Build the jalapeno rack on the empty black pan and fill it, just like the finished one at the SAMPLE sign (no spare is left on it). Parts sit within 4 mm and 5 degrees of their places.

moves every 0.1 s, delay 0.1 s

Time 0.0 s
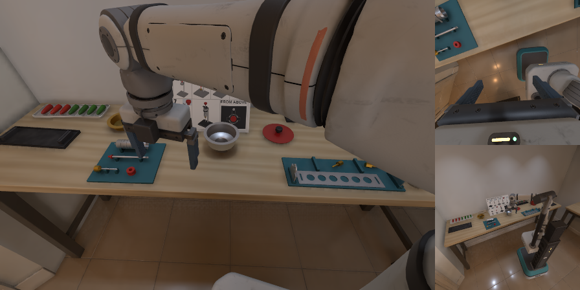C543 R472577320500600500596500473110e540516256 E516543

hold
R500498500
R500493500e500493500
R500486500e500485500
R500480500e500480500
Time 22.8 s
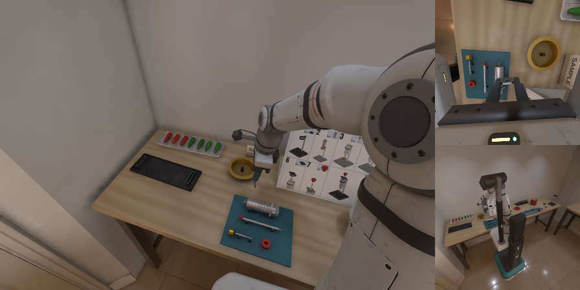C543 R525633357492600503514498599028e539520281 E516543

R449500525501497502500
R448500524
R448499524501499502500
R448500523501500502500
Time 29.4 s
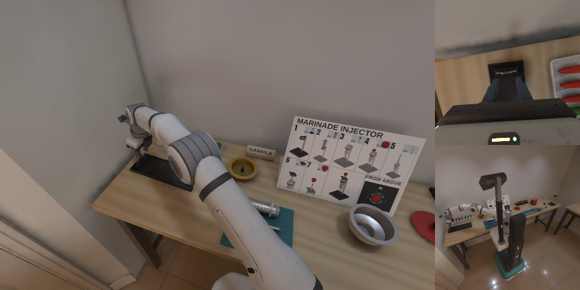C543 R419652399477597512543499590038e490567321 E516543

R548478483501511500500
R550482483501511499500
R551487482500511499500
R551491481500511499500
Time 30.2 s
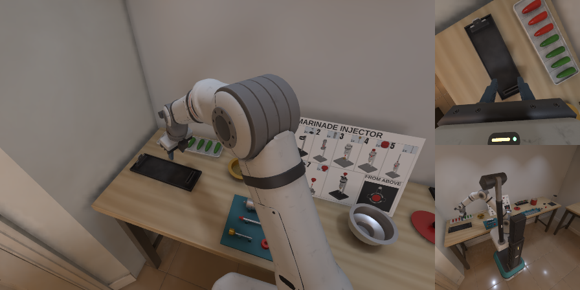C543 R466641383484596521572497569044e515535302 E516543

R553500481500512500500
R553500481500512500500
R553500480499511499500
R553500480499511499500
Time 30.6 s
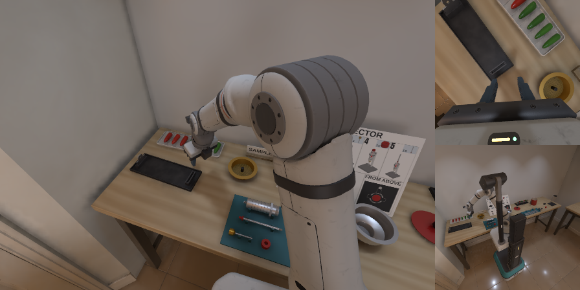C543 R486641376487596524582497557044e526527294 E516543

R553500480500512499500
R554500480500512499500
R553500480500511499500
R553500481500511499500
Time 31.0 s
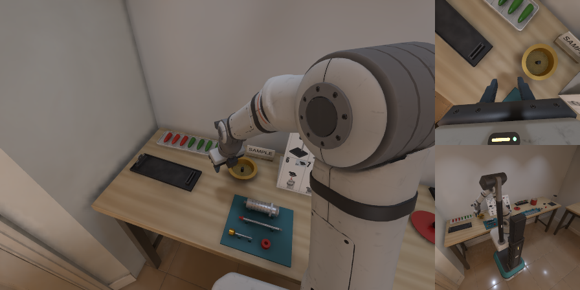C543 R510641367492596525591496542044e535522284 E516543

R553500480499512499500
R553500480499513500500
R553500479500514500500
R553500478500514499500
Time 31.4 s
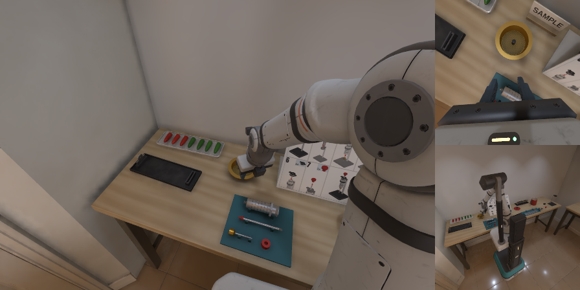C543 R533641358496596526597497525044e542519276 E516543

R553499478500515499500
R553499478500516499500
R553499477500517499500
R552499476500517499500
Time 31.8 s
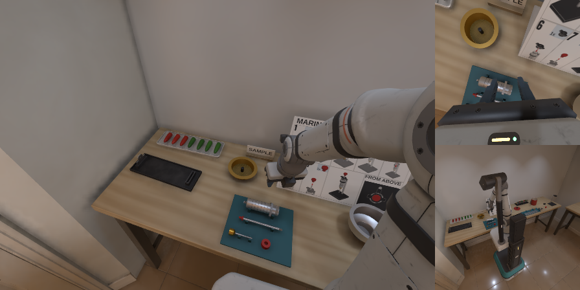C543 R558641347504596526600497499044e547517268 E516543

R552500476500517500500
R553500477500518500500
R554499476499518499500
R553499476499518499500
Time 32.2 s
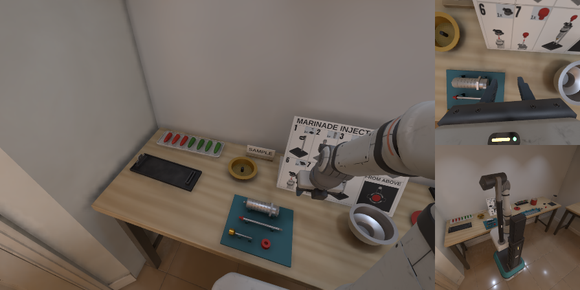C543 R578641338509596525597497476044e549517263 E516543

R553499476500518499500
R553499476500518499500
R553499476500517499500
R553499476500517500500
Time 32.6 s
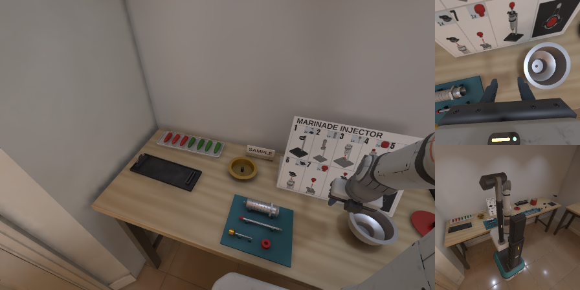C543 R600641328515596522587497451044e553517263 E516543

R554499475500518500500
R554499475500518499500
R553499475499517499500
R552499475500516499500
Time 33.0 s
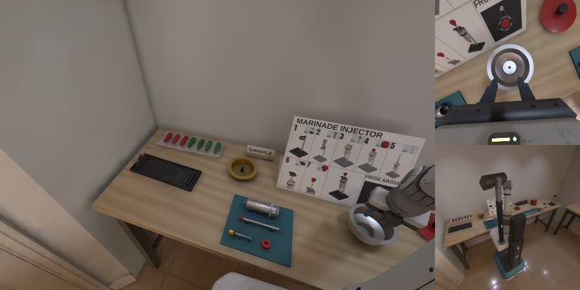C543 R623640317520596518572498431044e561518265 E516543

R553499474500515498500
R553498473500514498500
R552498473500514498500
R551499473500513498500
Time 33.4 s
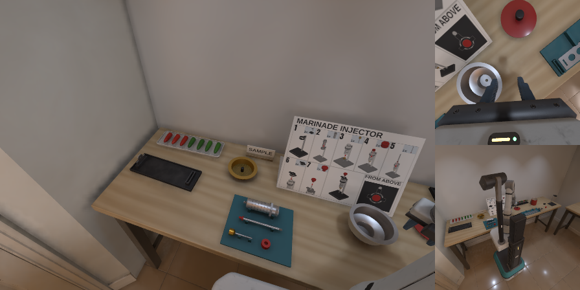C543 R645640305525596513555497416044e571521265 E516543

R551499472501512497500
R552498471501512497500
R552498471500512497500
R552498472500512497500
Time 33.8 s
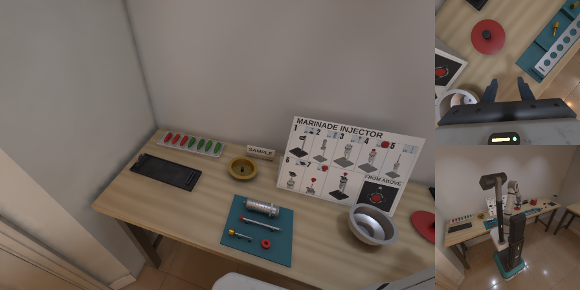C543 R666639293530595509538497408044e583524264 E516543

R551498472501512497500
R551498472501512498500
R550499472500512498500
R550499472500512497500
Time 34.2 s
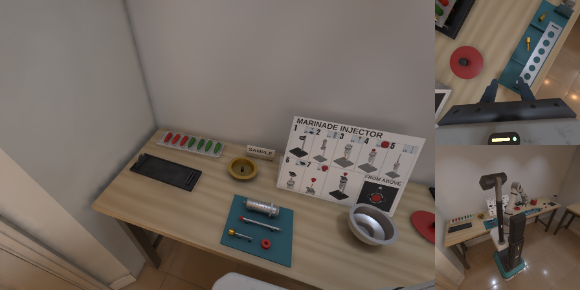C543 R688639281534594505521497402044e595531262 E516543

R550498471501512497500
R550498471501512497500
R550499471500511497500
R549500472500511497500
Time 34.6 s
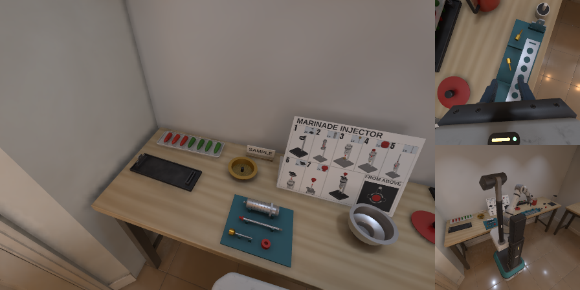C543 R710638268537593499503498400044e609540259 E516543

R548503471500512497500
R548506471500512498500
R547510472501512498500
R547513471500511497500
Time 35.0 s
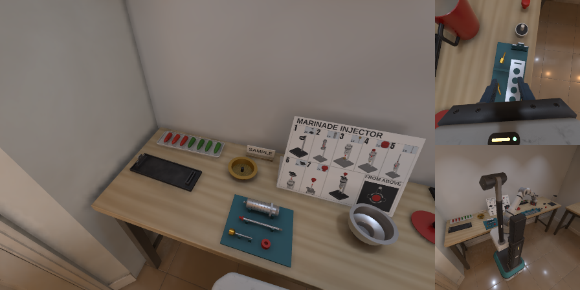C543 R731640256539592493486499401044e623554255 E516543

R546516471500511497500
R544518473500511497500
R533521480500508498500
R520521488500505499500
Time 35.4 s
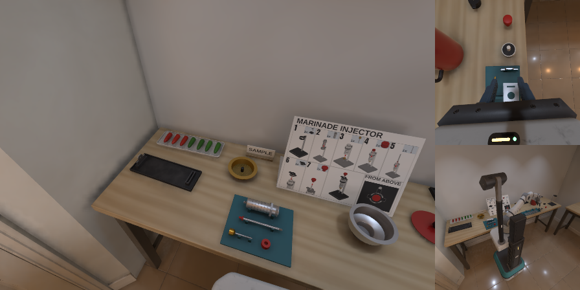C543 R749647244540591487470500405044e636576251 E516543

R509513495
hold
R500499500499500499500
hold
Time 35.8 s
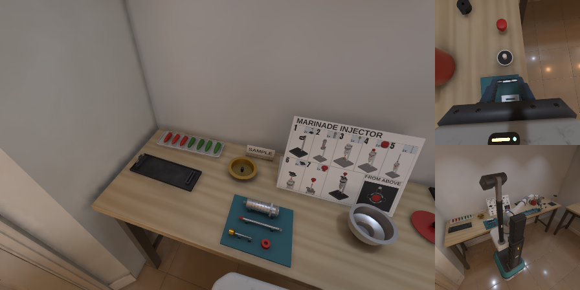C543 R753652242541590486467500406044e638581251 E516543

hold
hold
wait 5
R500502500
R500505501
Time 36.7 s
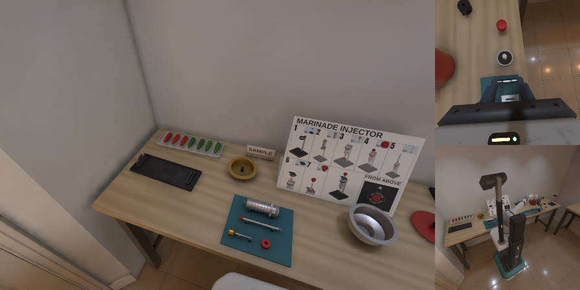C543 R753652242541590485467499406044e638580251 E516543

R500509502501500500500
R500513502
R500517501
R500518501
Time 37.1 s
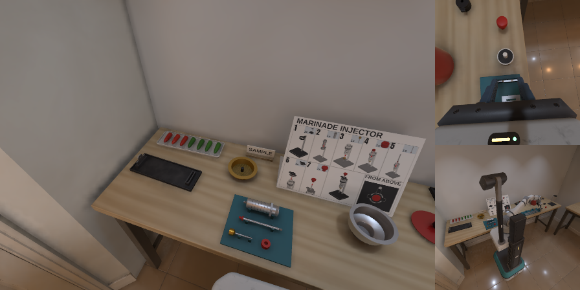C543 R753657242541590486467500406044e639582251 E516543

R500514501
R500509500
R500505500
hold
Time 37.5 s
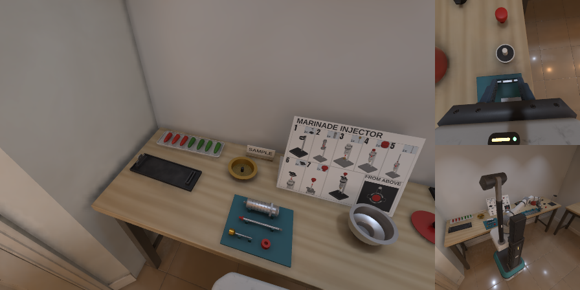C543 R753662243541590486467500406044e639584251 E516543

hold
R499499500500500500460
R500500500500500500460
R500500500500500500460
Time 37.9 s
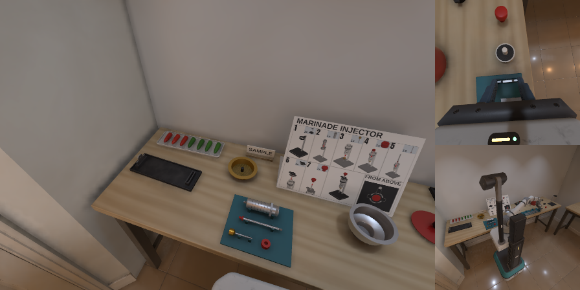C543 R753662243541590486467500406040e639584251 E516543

R500500500500500500465
hold
hold
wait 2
R500494500
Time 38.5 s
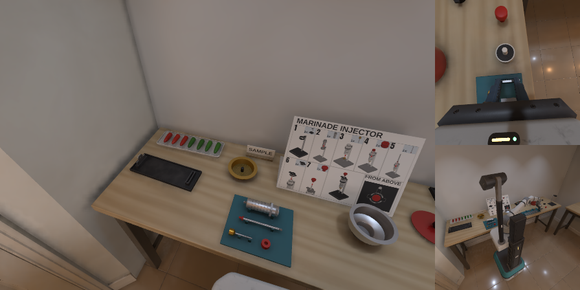C543 R753662243541590486467500406028e639584251 E516543

R499487500
R495477502
R489470505
R477466511
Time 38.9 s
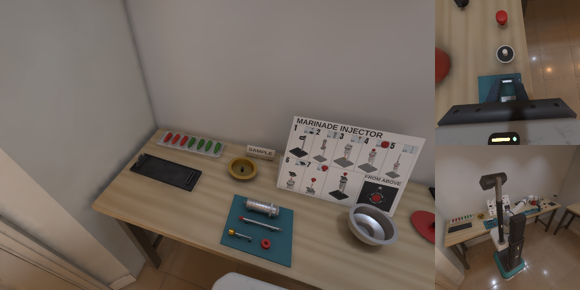C543 R752656243541590486467500406028e636577252 E516543

R466467516
R460468519
R459470521
R458475521
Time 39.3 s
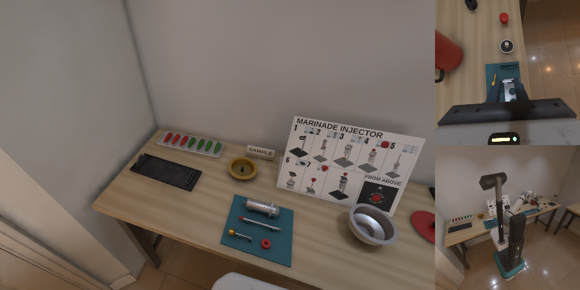C543 R737642250542590486467500406028e623555255 E516543

R456480522
R454485522
R454489523500501501500
R452494523
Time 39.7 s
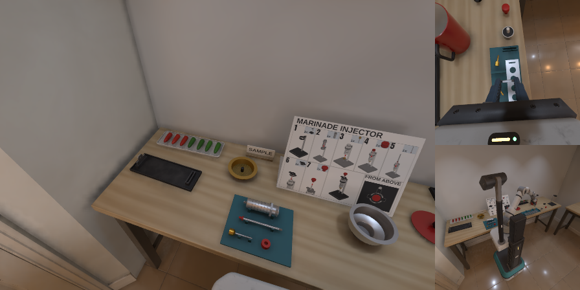C543 R718634259541590486467500406028e608539259 E516543

R451498524
R451500524
R451500524
R451500524
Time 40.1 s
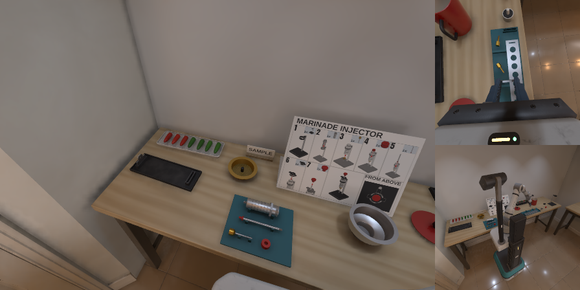C543 R697633270541590485466500406028e593529263 E516543

R450500524
R451500524
R451500524
R451500524
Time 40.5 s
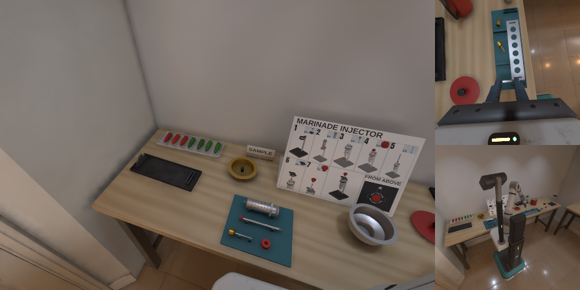C543 R675633280541590485466500406028e579523264 E516543

R451500524
R451500524
R451500525
R450500525
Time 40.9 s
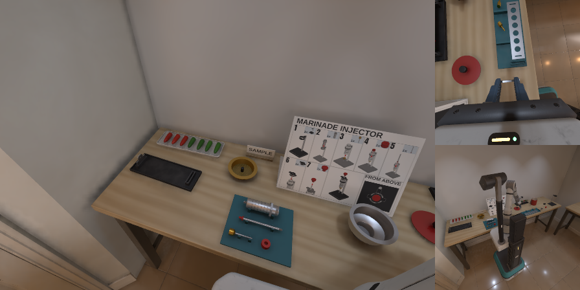C543 R653633290541590485466500406028e566519264 E516543

R451500525500501500500
R451500525
R451500525
R451499525501500501500
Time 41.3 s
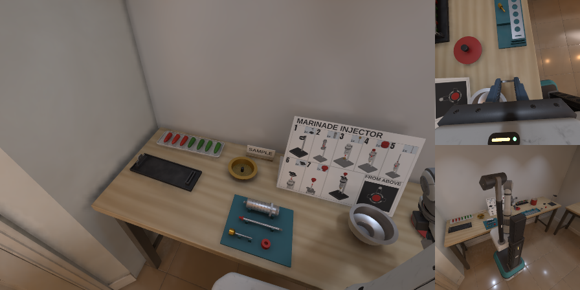C543 R632633300542590485465500406028e555517263 E516543

R450500525
R450500525
R451500525
R451500525
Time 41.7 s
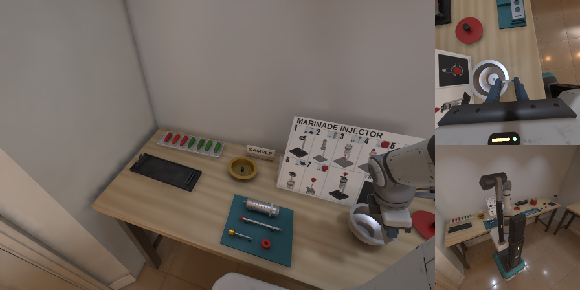C543 R610632311542590485465501406028e550517261 E516543

R450500525
R450500526
R450500526
R450500526500501501500
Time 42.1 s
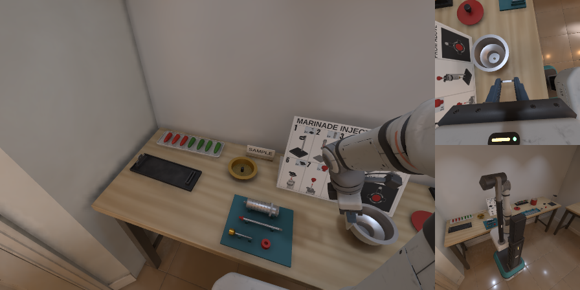C543 R589632321542590485465501406028e547517264 E516543

R450500526
R450500526
R449500526
R449500526
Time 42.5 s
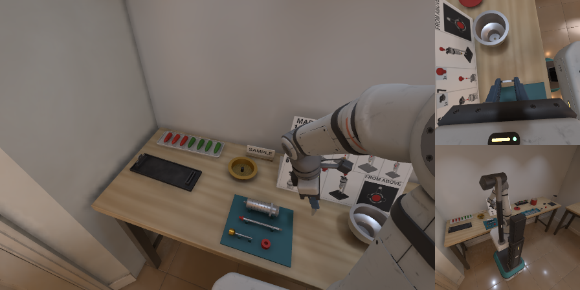C543 R567633331542590485465501406028e543518272 E516543

R449500526
R449500526
R449500525
R449500525
